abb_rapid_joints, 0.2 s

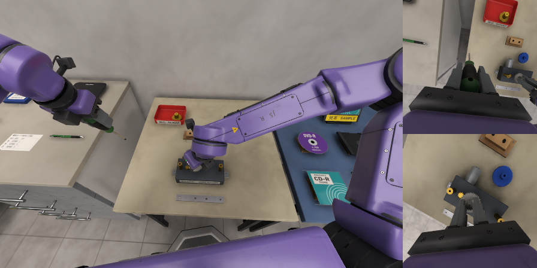R joints 131 28 61 132 79 64 51, 371 -28 103, 26 15 -96, 49 -87 0, 18. L joints 153 60 51 119 83 94 11, 460 235 254, 30 -7 -95, -20 -98 0, 35. Torso joints 666. Base. Head -8 52. Camera 124 -11 575, 61 -9 -79, -15 -99 0
T_ROB_R: MoveAbsJ [130.9,28.1,60.5,132.0,78.6,63.9,51.0], vmax, fine, tool0;
T_ROB_R: g_MoveTo 18.1;
T_ROB_L: MoveAbsJ [152.8,60.2,50.8,119.4,83.1,94.0,10.9], vmax, fine, tool0;
T_ROB_L: g_MoveTo 35.4;
Set_torso [666.3];
Set_base [0.0,0.0,0.0];
Set_head [-8.4,52.0];

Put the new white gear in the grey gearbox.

T_ROB_R: MoveAbsJ [130.2,27.7,59.9,132.1,77.3,63.1,52.2], vmax, fine, tool0;
T_ROB_R: g_MoveTo 0.1;
T_ROB_L: g_MoveTo 25.5;
